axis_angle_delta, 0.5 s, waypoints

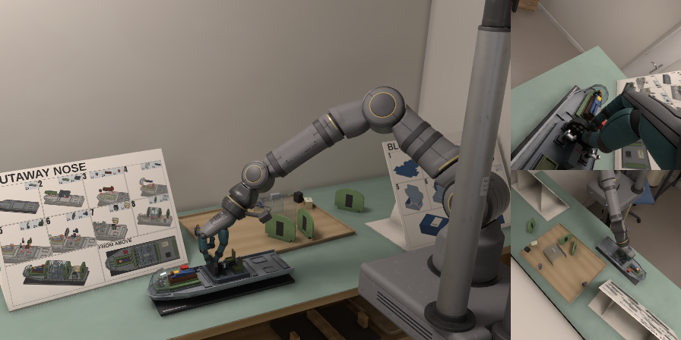R 378 445 81, 0 6 -100, 7 100 6, 0, tips 13 30 104, 14 45 105, 6 38 53. Base. Camera -670 864 710, 84 -42 -34, -44 -90 2

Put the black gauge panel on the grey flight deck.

gripper: 0.5; thumb: 0.0 -0.5 0.0; index: 0.0 0.5 0.0; middle: 0.0 -0.1 0.1
base: 0.0 0.0 0.0
